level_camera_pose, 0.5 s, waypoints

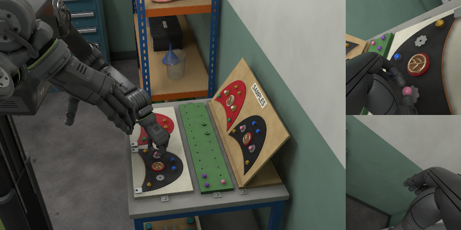R -127 377 489, 0 100 0, 100 0 -5, 81, tips 13 -10 103, 18 89 104, 3 90 105, -11 90 102, -24 88 86. L -73 908 981, 0 100 0, -74 0 67, 9, tips 15 -22 91, 16 -50 92, 6 -38 53, -9 -36 47, -18 -35 43. Base. Camera 923, -1 60 80, 100 2 0
R468594372500600500600500495081t500500500i500500500m500500500r500500500l500500500 L482727495500600500426500567009t500500500i500500500m500500500r500500500l500500500 B500500500

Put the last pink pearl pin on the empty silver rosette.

L484722494500600500426500567018t499505500i498490500m499501509r500501504l500501504
